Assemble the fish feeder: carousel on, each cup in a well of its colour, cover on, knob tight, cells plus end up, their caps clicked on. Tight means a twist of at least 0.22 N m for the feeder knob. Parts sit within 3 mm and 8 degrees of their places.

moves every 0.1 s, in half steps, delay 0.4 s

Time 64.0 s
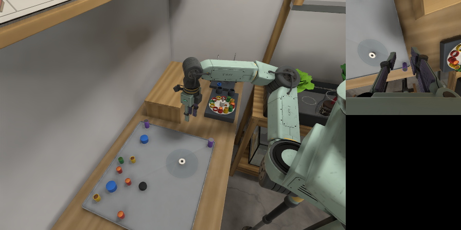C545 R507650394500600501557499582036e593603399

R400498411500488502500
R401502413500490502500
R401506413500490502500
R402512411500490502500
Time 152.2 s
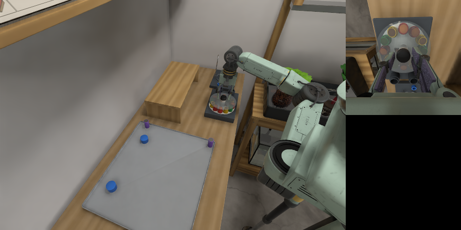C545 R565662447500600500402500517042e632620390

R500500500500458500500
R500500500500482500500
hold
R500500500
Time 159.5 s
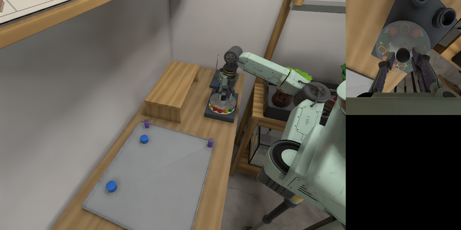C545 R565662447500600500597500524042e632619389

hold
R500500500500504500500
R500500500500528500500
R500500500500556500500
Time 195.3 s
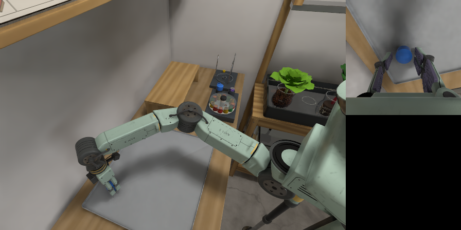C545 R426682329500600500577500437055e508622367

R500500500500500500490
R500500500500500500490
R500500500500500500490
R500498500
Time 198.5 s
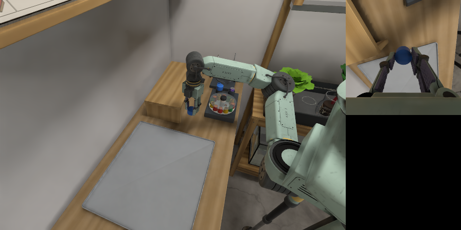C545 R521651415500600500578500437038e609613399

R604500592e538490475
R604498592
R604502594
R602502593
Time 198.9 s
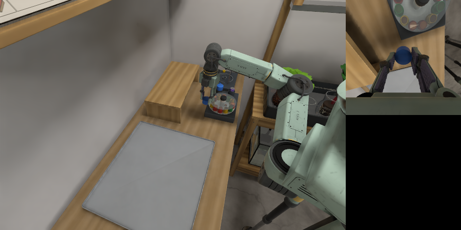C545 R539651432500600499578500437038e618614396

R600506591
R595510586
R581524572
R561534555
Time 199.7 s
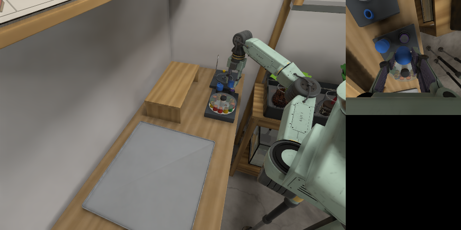C545 R582654470500600499578500437038e624617394

hold
hold
R500510500
R500520500
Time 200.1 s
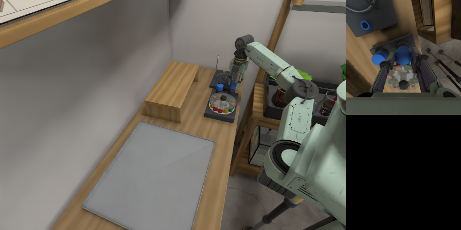C545 R584659472500600500578500437038e624619394

R500526500
R500522500
R500522500
R500524500
R500522500
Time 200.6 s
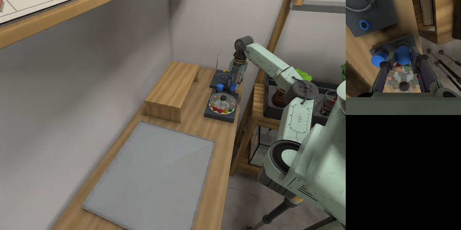C545 R584662472500600500578500437038e625621394

R500520500
R500520500
hold
hold
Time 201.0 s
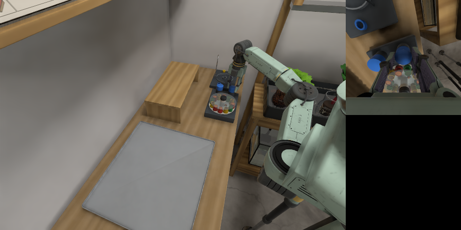C545 R584666473500600500578500437038e626622395

R500514500
R500506500
R500502500
R500498500
R500496500
hold
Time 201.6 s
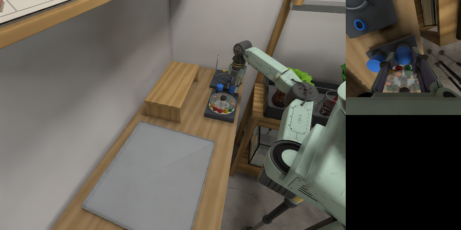C545 R584666473500600500578500437038e626622395

hold
R500496500500500502511
hold
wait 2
R500502500
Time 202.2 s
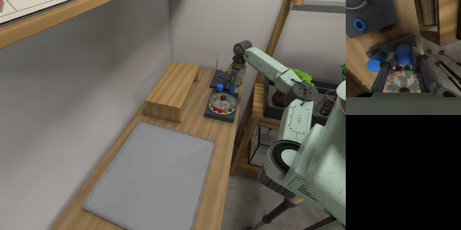C545 R584666473500600500578500437040e626622394

hold
R500494500
R500480500
R500458498
R501434496
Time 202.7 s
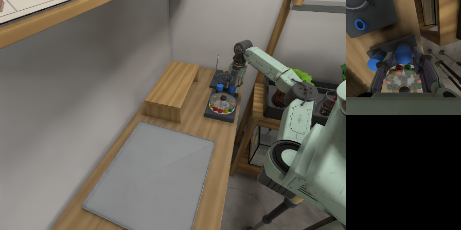C545 R584666473500600500578500437050e626622394

R499418490500500500520
R499412476
R498422459
R498436443
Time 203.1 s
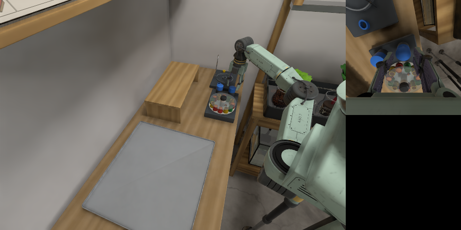C545 R584660472500600500578500437050e625620394

R498458441
R499474451500500500500
R500490470
R500498488
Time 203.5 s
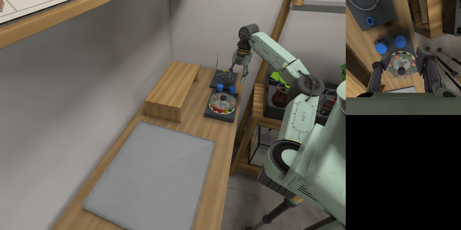C545 R584642465500600500578500437069e626610390

hold
hold
hold
hold
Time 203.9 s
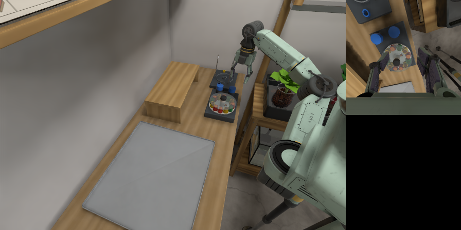C545 R584638457500600501578501437070e630608386

hold
hold
hold
hold
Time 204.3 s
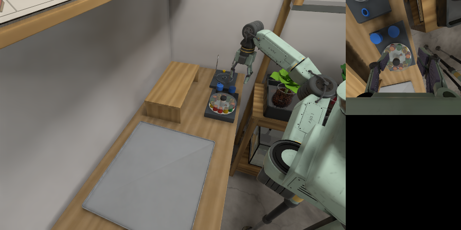C545 R584638458500600500578500437070e630608386

hold
hold
hold
hold
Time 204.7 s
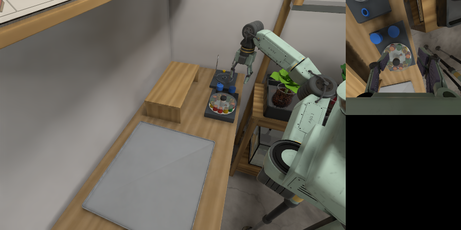C545 R584638458500600500578500437070e630608386

hold
hold
hold
hold
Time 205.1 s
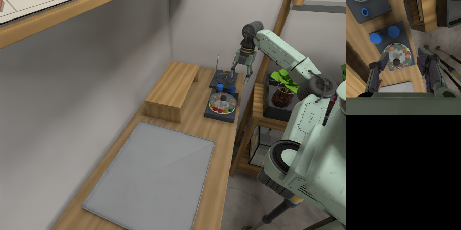C545 R584638458500600500578500437070e630608386

done
